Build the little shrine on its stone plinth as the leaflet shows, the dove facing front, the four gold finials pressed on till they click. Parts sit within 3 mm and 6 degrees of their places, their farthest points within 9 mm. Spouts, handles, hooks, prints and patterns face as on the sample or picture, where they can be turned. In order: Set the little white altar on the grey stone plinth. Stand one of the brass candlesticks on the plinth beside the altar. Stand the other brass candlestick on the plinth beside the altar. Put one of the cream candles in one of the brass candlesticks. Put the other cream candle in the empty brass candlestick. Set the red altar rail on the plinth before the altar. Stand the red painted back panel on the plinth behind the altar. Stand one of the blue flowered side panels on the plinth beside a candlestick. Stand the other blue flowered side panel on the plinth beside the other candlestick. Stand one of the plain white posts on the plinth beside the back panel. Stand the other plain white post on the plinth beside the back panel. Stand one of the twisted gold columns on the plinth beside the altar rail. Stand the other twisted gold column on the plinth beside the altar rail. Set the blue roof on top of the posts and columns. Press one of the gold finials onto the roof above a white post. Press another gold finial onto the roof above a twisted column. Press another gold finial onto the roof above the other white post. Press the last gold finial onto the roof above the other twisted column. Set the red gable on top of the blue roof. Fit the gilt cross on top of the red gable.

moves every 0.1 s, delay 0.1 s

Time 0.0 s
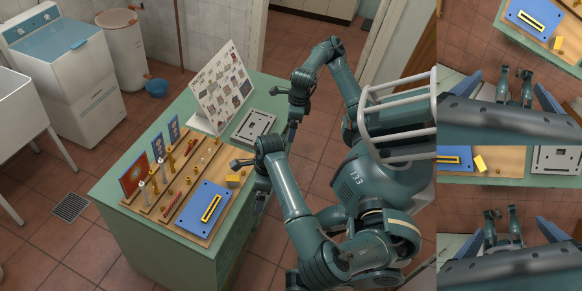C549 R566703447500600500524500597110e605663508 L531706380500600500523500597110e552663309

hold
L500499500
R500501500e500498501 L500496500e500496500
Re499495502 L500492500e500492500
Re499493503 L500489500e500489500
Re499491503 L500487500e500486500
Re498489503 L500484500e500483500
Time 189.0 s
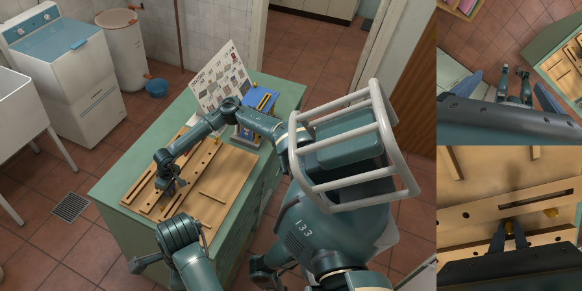C549 R451774429500600500451500413019e513696464 L480682309500600500496500600110e520639246

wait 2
R500497500
R501492501
R507485506500497500500
R517479515500493500500
R526476525500489499500
R533476531500486499500
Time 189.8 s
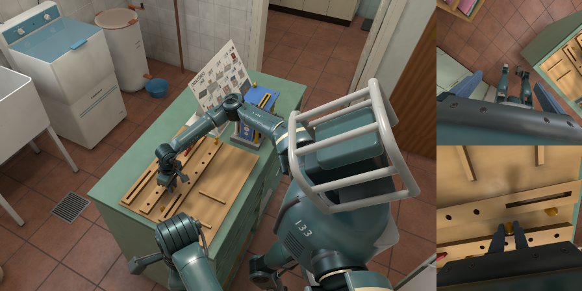C549 R457765435500600500459500409019e520692470 L480682309500600500496500600110e520639246

R537477534500484500500
R539478535500484500500
R539478535500484499500
R538478535500484499500
R538479535500483499500
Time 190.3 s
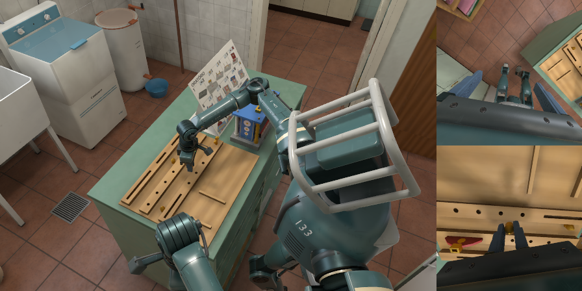C549 R476754451500600500485500401019e546684482 L480682309500600500496500600110e520639246

R538479536500483500500
R538479536500484500500
R538479536500484499500e550492502
R538478535500484499500e547495498
R538478535500483500500e548499495
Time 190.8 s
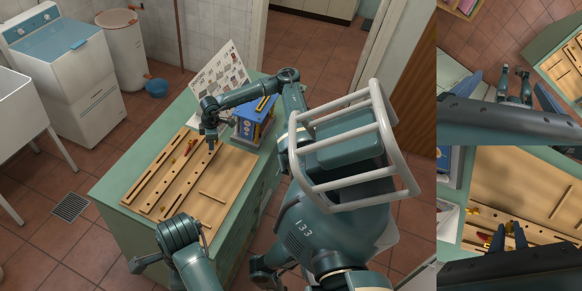C549 R499742471500600500518500402019e573679483 L480682309500600500496500600110e520639246

R538479536500483500500e545498492
R539479536500483499500
R538479536501484499500
R538480536501484500500
R538481537500484500500
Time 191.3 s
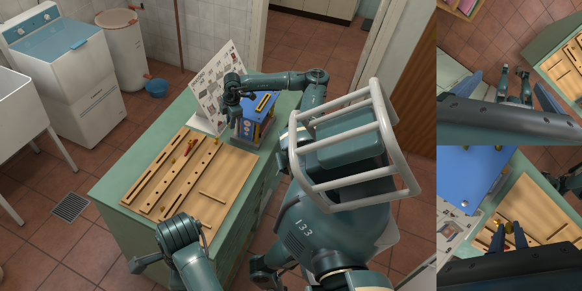C549 R518732487500600500544500410019e594677477 L480682309500600500496500600110e520638246

R539483538500484499500e526502488
R539486538500484499500
R539488539501485500500
R539491540501486500500
R540493541500486499500e511499493
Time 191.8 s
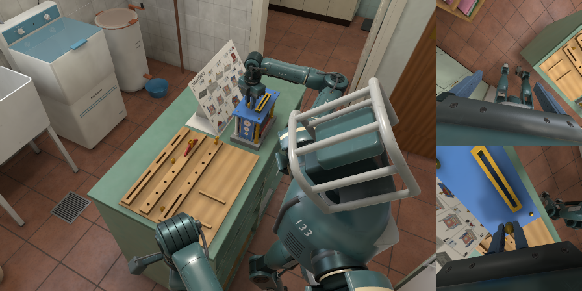C549 R540724507499600500567500426019e606677471 L480682309500600500496500600110e520638246

R539496541500486499500e506500496
R538497540501486500500e503499498
R536499537501488500500e501498499
R531501532501490499500e498500501 Le500497500
R523504525501492499500
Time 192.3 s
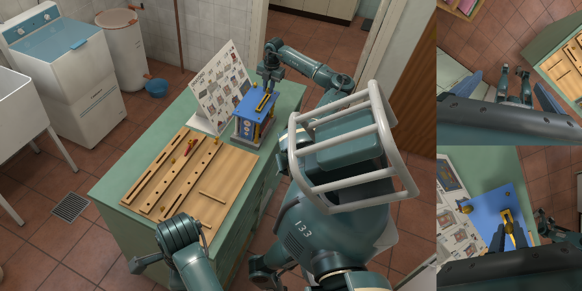C549 R560722527499600499582501443019e607677470 L480682309500600500496500600110e520639247

R516507517500494500500
R511508511500496500500
R506506507
R503506504501499499500
R501505502
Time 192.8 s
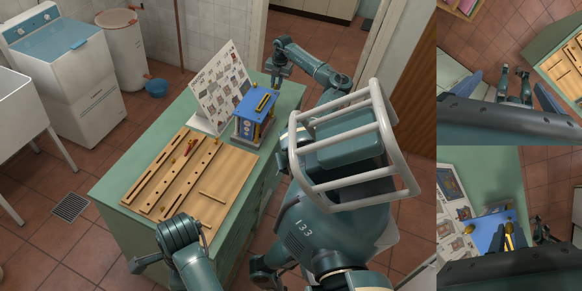C549 R567725534499600499587500450019e606677470 L480682309500600500496500600110e520638246

R500504501500499500500
R500503500
hold
hold
hold
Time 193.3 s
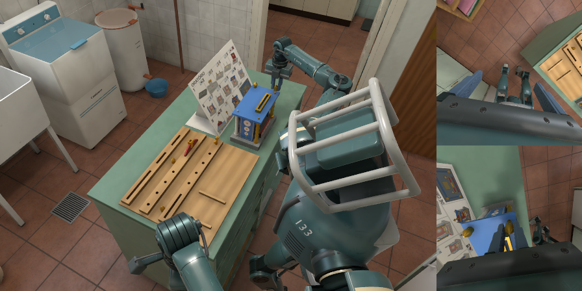C549 R567727534499600500587500451019e606678470 L480682309500600500496500600110e520638246

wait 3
R500501500
R500503500
R500505500
R500506500
R500506500
R500505500
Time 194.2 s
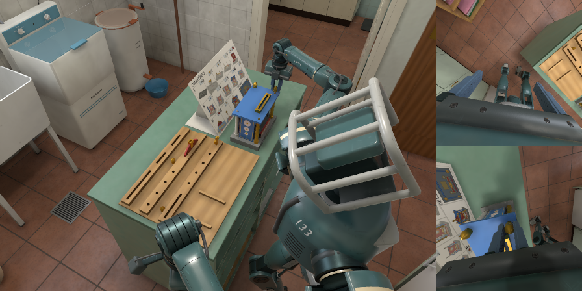C549 R567729534500600499587500451019e606679470 L480682309500600500496500600110e520638246

R500505500
R500506500
R500506500
R500505500
R500505500
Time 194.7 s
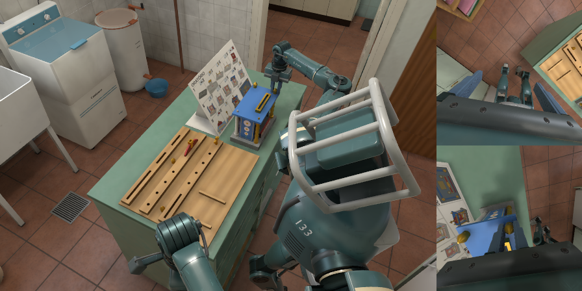C549 R567732534499600500587501451019e606679470 L480682309500600500496500600110e520638246

R500508500
R500510500
R500512500
R501512501e501507500
R501511501
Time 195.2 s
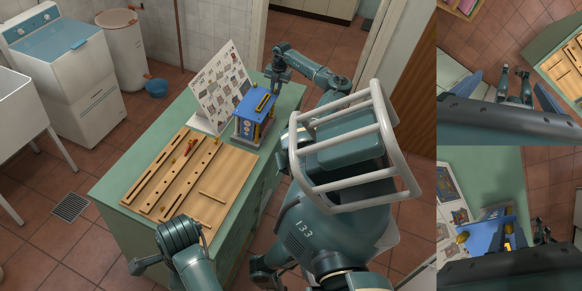C549 R567733534499600500587501451020e606680470 L480682309500600500496500600110e520638246

hold
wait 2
R500504501
R500500501
R500499500
hold
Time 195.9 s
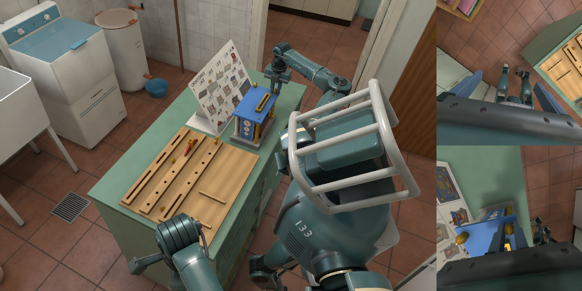C549 R567733534499600499587500451019e606680470 L480682309500600500496500600110e520639247

hold
hold
hold
R500500500500500500513
hold
hold
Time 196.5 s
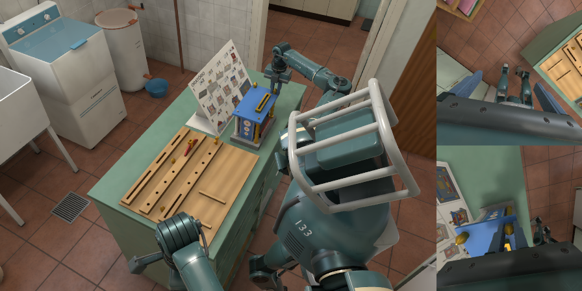C549 R567733534499600500587501451025e607680470 L480682309500600500496500600110e520639247

hold
R500499500
R500493500
R500486500
R499477499
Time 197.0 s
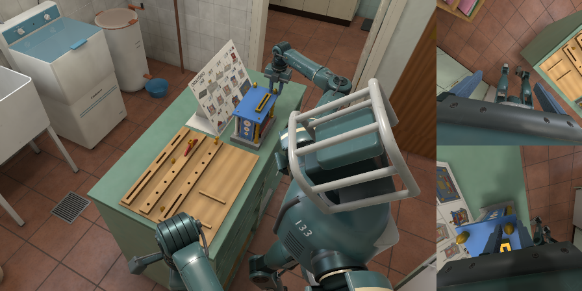C549 R567731534499600500587501451032e606679470 L480682309500600500496500600110e520639247

R495473497500502500500
R481480489500507500500e496496503
R466491481500512500503
R456500475500516500500
R454505472500517500500
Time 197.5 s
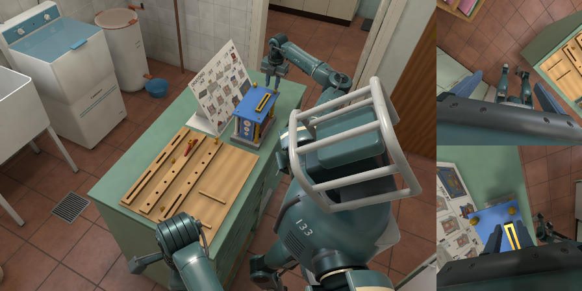C549 R557722529499600500580500441035e604676472 L480682309500600500496500600110e520638246

R453506472500517500500e487503507
R453507473499517500500e481504510
R453507473499518501500e478503511
R453507472500518501500e478501510
R453508472500518500503e473501511
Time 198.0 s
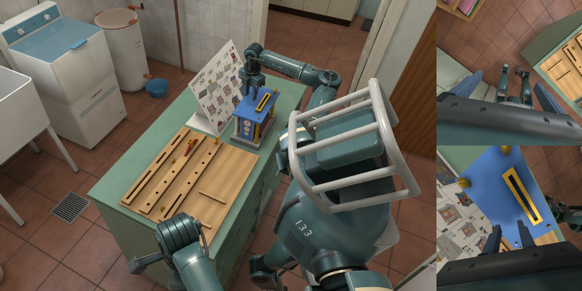C549 R532725515500600500558500418035e595677477 L480682309500600500496500600110e520638246

R453508472500517500500e470502511
R453510473500518501500e468503510
R454511473500518501500
R455513473499518500500
R455515473500518500500
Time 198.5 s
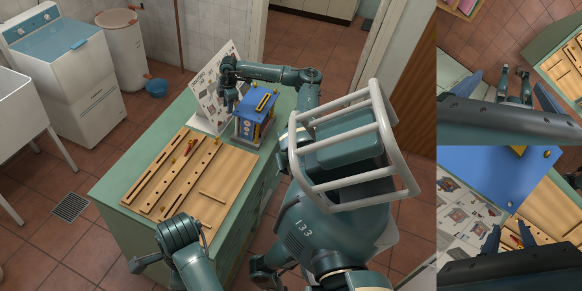C549 R507730501500600500529500404038e577678482 L480682309500600500496500600110e520638246

R455517473500519500500
R456518473500519501500
R456519474500519501500
R456519475500518500500
R456519474500518500500
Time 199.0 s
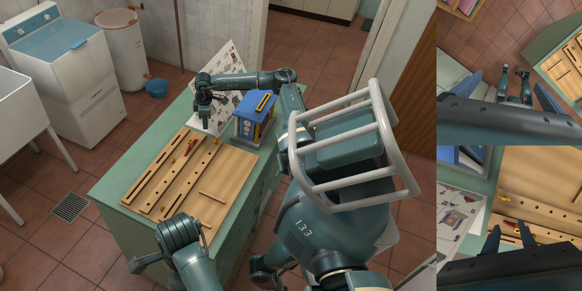C549 R483739487500600499495499400038e554681483 L480682309500600500496500600110e520638246

R457519474500519500500
R457520474500519501500
R457521475500518501500e457508485
R463524478500515500500
R468526482501513500500
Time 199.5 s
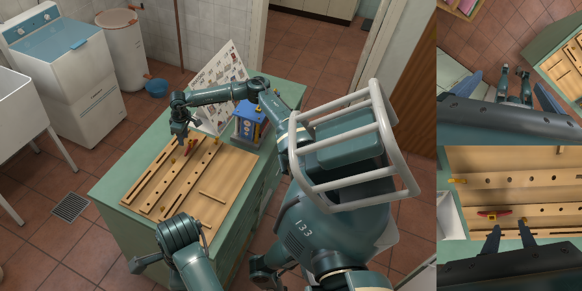C549 R459750474500600499462499407038e531686477 L480682309500600500496500600110e520639246

R478526487501509501500
R487523492500506501500
R494518496
R497513498500501500500
R499509499
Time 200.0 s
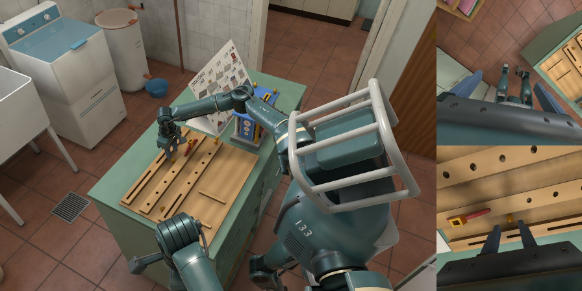C549 R450762469500600499451499413038e523691472 L480682309500600500496500600110e520639247

R499506500
hold
R500502500
hold
hold
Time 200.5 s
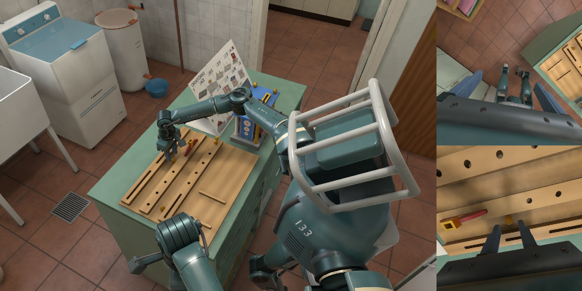C549 R450765469500600499451500413038e522692471 L480682309500600500496500600110e520639246

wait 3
R501505500
R502510500
R502515500
R501517500
R500516500
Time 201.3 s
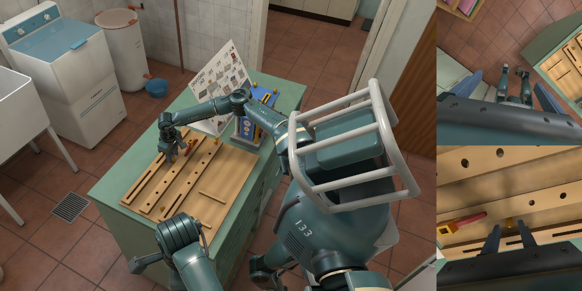C549 R451769469500600499451500413038e522694471 L480682309500600500496500600110e520639246

R500512500
R500506500
hold
hold
R500500500500500501471
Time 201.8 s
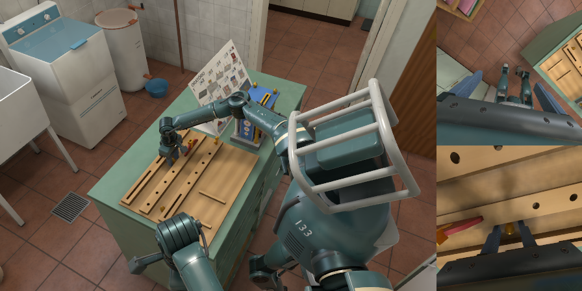C549 R451774469500600499451500413038e521695470 L480682309500600500496500600110e520639246

hold
hold
hold
hold
hold
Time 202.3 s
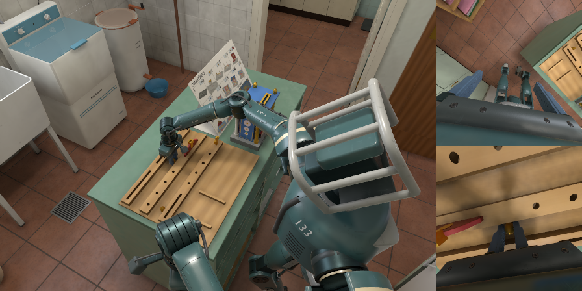C549 R451774469500600499451499413019e522695470 L480682309500600500496500600110e520639246

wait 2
R500499500
R500494500
R500487501500499500500
R502476504500494500500
R505469508500489499500
R507470511500485499500
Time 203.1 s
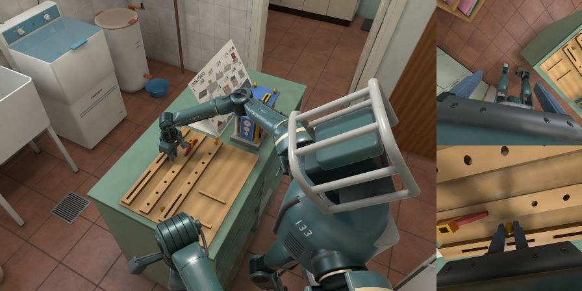C549 R452764471500600499458499409019e524691473 L480682309500600500496500600110e520639246

R507476513500482500500
R508480514500480500500
R509482514500480500500
R512484514500481500500
R514484514500481500500
